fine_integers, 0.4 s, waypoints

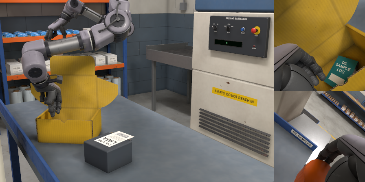R 360 -241 310, 0 0 -100, 90 44 0, 59, tips 14 10 124, 24 83 126, 5 85 125, -12 43 55, -28 40 51. L 322 411 126, 0 -1 -100, 26 97 -1, 20, tips 15 -29 124, 22 -64 125, 5 -64 125, -11 -41 65, -27 -38 59. Base. Camera 176 1580 505, -14 -96 -26, -99 14 -1
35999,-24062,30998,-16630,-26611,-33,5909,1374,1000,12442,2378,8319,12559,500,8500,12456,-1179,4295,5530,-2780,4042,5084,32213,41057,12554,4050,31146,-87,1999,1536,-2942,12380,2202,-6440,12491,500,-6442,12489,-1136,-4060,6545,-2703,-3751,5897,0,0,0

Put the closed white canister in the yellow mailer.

35935,-24025,31089,-16630,-26613,-41,4353,1794,5000,11452,2189,6423,12327,500,6490,11909,-1153,4176,5651,-2740,3960,5079,32204,41090,12625,4015,31143,-84,2403,1536,-2743,12380,2216,-6695,12522,500,-6638,12512,-1135,-3958,6585,-2702,-3750,6038,19,-11,6
